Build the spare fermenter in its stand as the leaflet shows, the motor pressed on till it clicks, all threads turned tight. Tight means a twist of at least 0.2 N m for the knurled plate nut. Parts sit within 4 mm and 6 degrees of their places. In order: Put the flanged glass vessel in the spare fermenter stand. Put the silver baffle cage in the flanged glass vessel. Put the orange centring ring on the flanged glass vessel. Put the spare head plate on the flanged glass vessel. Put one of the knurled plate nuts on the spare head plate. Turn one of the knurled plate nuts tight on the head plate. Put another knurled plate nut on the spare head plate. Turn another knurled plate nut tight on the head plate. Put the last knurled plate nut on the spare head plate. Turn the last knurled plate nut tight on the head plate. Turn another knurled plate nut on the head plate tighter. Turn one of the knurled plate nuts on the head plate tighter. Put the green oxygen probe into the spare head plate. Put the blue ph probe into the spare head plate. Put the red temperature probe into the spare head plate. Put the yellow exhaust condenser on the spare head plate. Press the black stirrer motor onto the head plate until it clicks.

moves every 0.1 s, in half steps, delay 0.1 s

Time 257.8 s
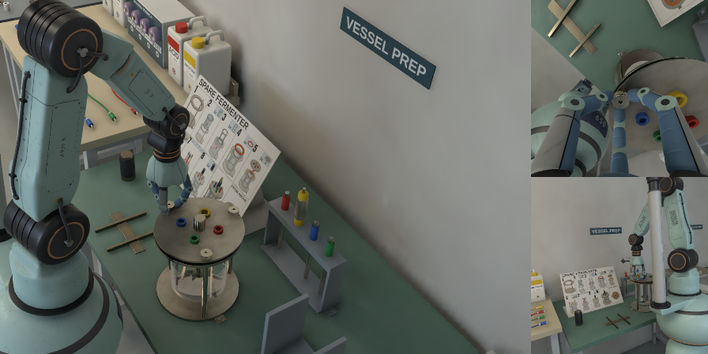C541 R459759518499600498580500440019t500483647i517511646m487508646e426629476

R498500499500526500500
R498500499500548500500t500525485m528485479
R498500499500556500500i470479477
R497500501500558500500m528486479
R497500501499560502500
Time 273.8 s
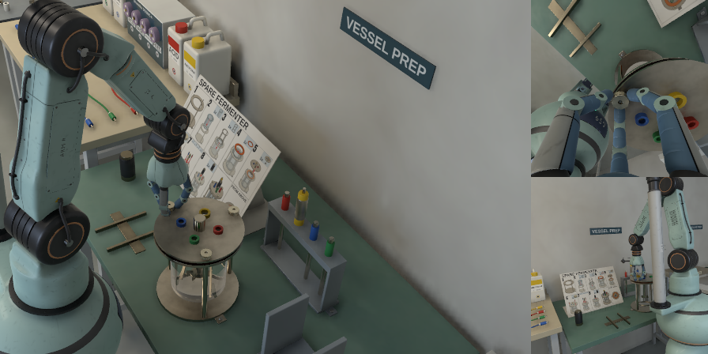C541 R459759518498600499580501441023t500481647i518510647m485509647e426629476

Rt500503499i496498499m502498499
Rt500516491i477487488m519488488
Rt500527485i466480477m530482477
Rt500527484i467481476m530483476
R500500500500506500500
R498498499500528500500
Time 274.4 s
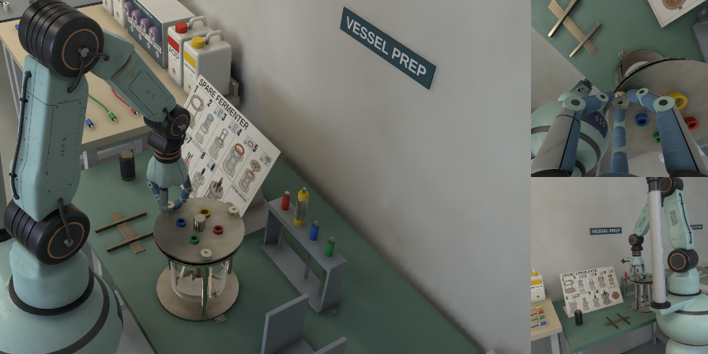C541 R459759518498600499580501440018t500483646i516510647m487507646e426629476

R498498499500550500500
R498498499500558500500i467482476
R497498501500558500500t500527483i464483473m529479474
R499498502500560500500t500530480i459484468m530476470
R499498502499554502500t500533477i454484463m531472466
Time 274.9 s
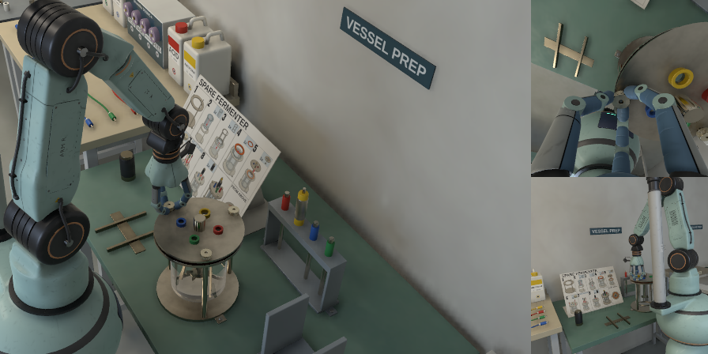C541 R459759518498600499544500410018t500484646i521504646m492512645e426629476

R501498503499532502500t500533476i452486461m530470465
Ri452488462m528469466
R502498501t501533477i451489462m528468466
hold
Rt501532478i450490462m527467466
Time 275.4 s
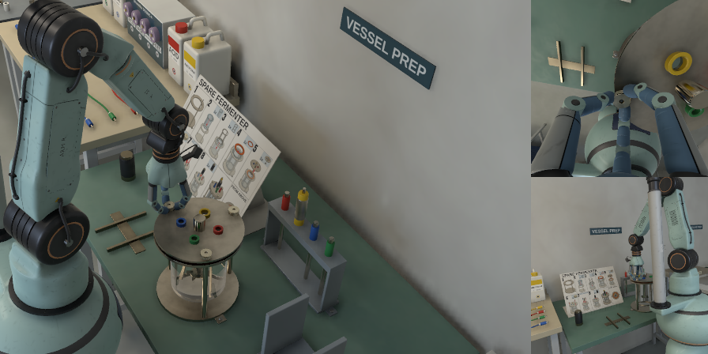C541 R459759518498600499525499403018t500485645i521502646m494513645e426629476

Rt501532477i450491461m527466465
Rt501524486i459488472m525475475
Rt500508496i487497495m507492495
Rt500499500i501500500m500501500
Rt500497500i503501500m498502500
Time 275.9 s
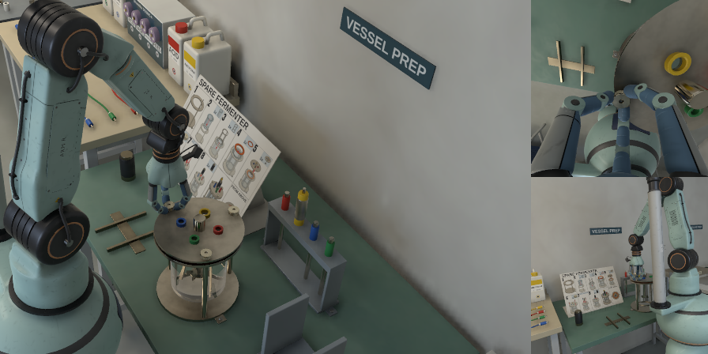C541 R459759518498600499526499403020t500483646i522504647m492513645e426629476

Rt500495500i504502500m495503500
Rt500490500i505507500m487503500
Rt500491500i502508500m485501500
Rt500495500i499507500m489499501
Rm495498501
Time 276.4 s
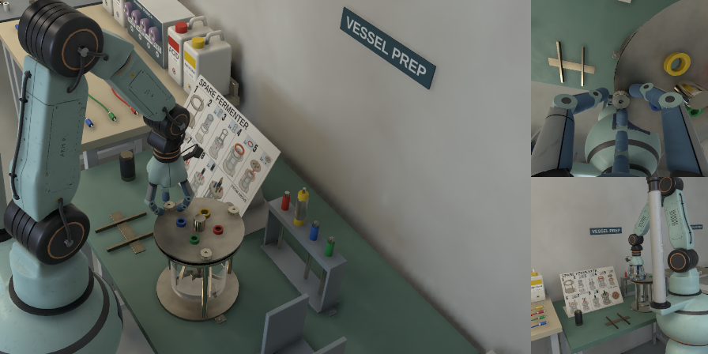C541 R459759518498600499525499403038t500473646i526511647m479516646e426629476

Ri498502500
hold
hold
R500478500
R503454499501500498500
R517434495507504492500
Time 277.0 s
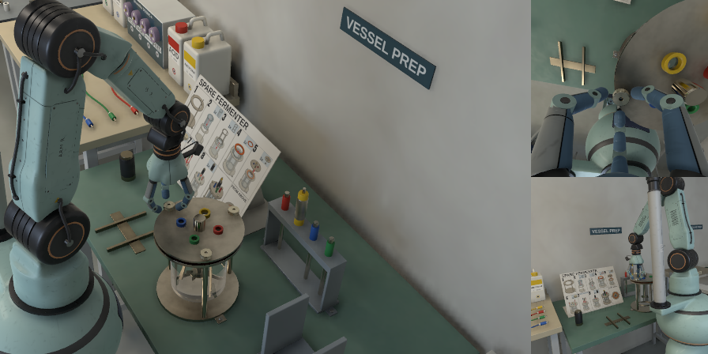C541 R459755518498600499525499403039t500473646i524514647m477514647e425628475

R537428492513508488500
R562444486517510481500
R584468483520510473500
R594486480519512469500
R596496480519514469500
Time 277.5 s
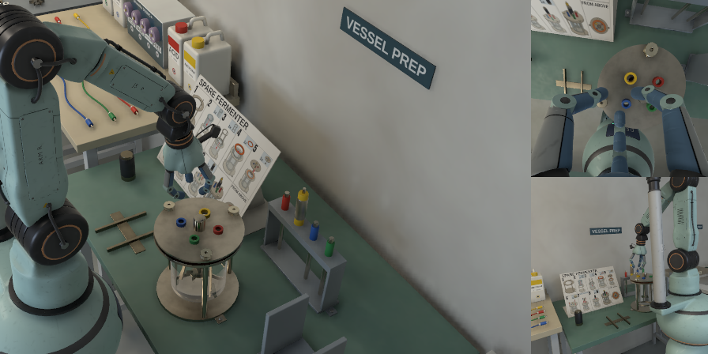C541 R475742516516598514518511402039t500473646i524514647m477514647e414627463

R598498481516516472500
R600500480510516476500
R602502481506516483500
R604502481504518489500
R603502483503518491500
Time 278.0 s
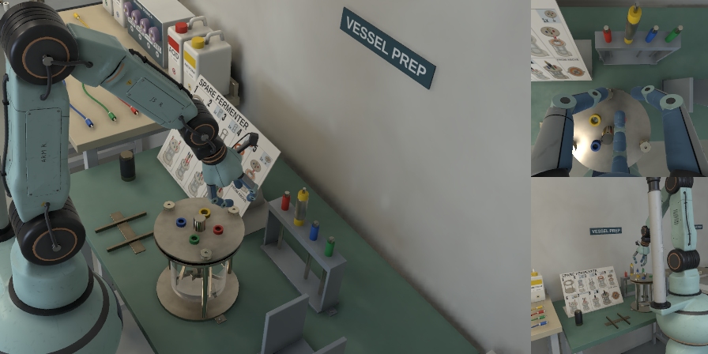C541 R503741511537590521507520402039t500473646i524514647m477514647e420627467

R601502482503516492500
R601502482498516499500
R603500483494516511500
R601502484492514523500
R594504486489512530500
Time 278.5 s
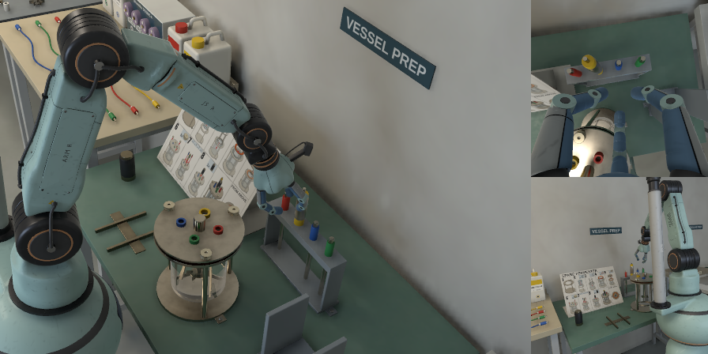C541 R531741507537592513491518402039t500473646i524514647m477514647e439632474

R587508488488512534500
R582514488489510537500
R574534490490508535500
R560552491491508531500
R537554496493506519500
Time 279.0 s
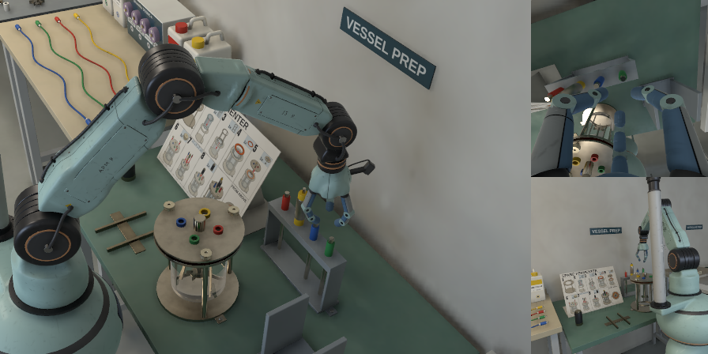C541 R552747504505600501478502402039t500473646i524514647m477514647e469648481

R513544498497504508500
R500524500499502502500
R500506500500500500500
hold
hold
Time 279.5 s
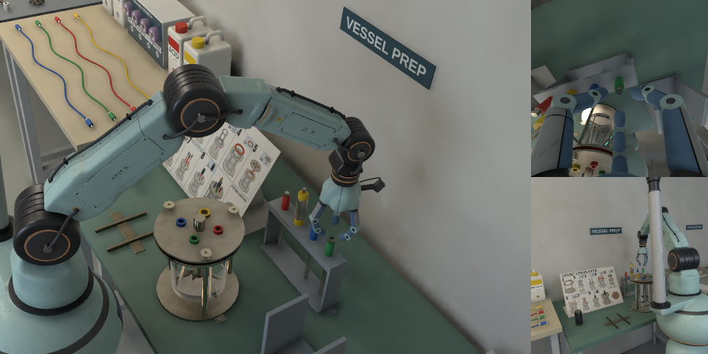C541 R555754503498600499476498403039t500473646i524514647m477514647e479659483

hold
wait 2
R499516502
R499532502
R501544503
R501546503
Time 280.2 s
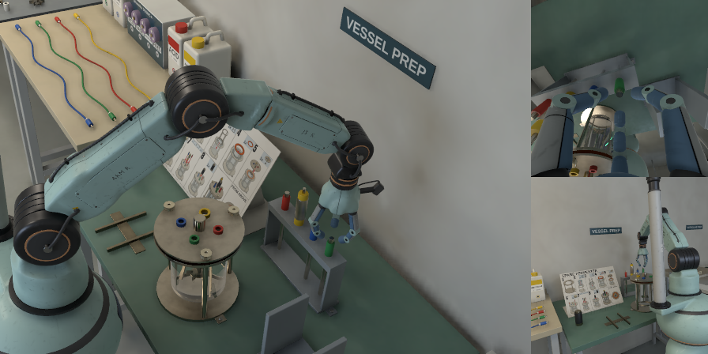C541 R555757503498600499476498403039t500473646i524514647m477514647e480660483

R500544500
R500534500
R500516500
hold
hold
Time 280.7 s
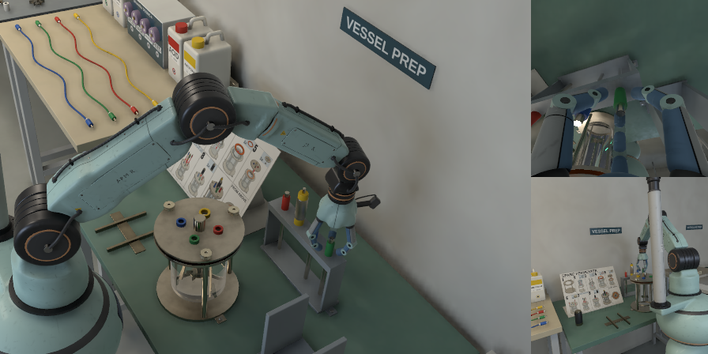C541 R555767504498600499476498403039t500473646i524514647m477514647e483664484

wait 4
Rt500504501i495497500m504497500
hold
Rt500504500m504497500
Rt500506500i495497500m504497500
Rt500506500i495497500m504497500
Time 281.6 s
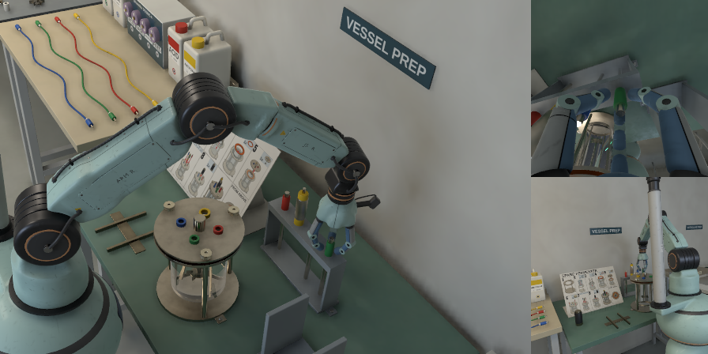C541 R555767504498600499476498403029t500477647i519511647m481511647e483663484

Rt500505500i495497500m504498500
Rt500506500i495497500m505498500
Rt500506500i495497500m505498500
Rt500505500i499500500m505497500
Rt500504498i494497497m505497497
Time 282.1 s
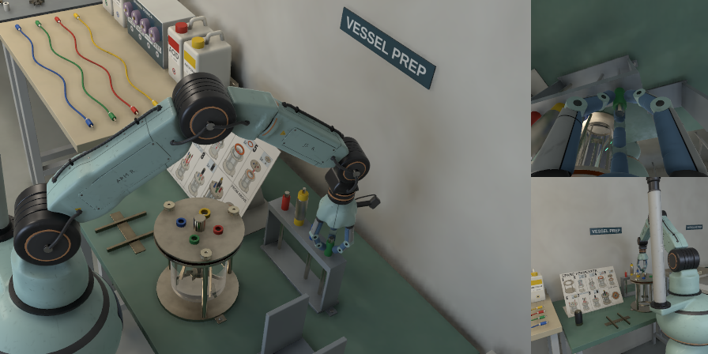C541 R555767504498600499476498403017t500485648i514508648m485509647e483663484

Rt500509494i486492491m512493492
Rt500512493i483490490m515491490
Rt500511494i485491491
R500500500
Rm513492493
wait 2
R500476500
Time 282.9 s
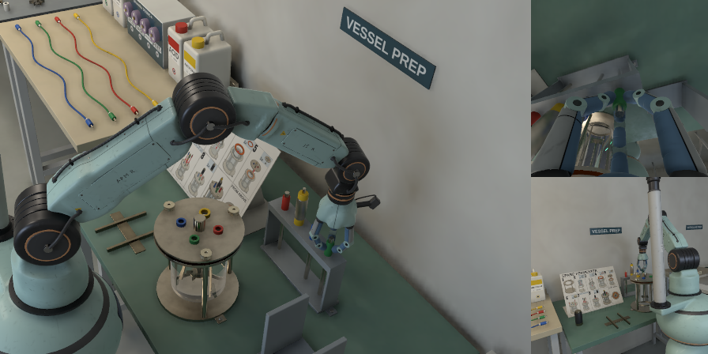C541 R555768504498600499476498403014t500485646i513507646m487508646e483664484

R500452500
R498430499
R498420499t500512494i485491491m515491491
R500416500t500513493i483490490m517490490
R500418500t500515492i481489488m519489488
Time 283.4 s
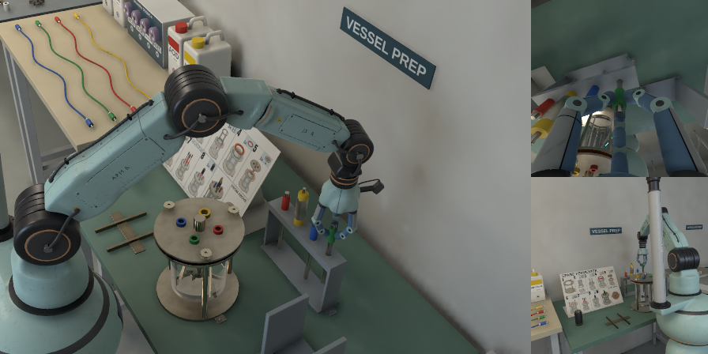C541 R555754504499600499476498403014t500485646i513507646m486508646e478658483

R500418500i480489488
R498416499t500515492m519488488
R498416499
R498416499
R494414500500494500500
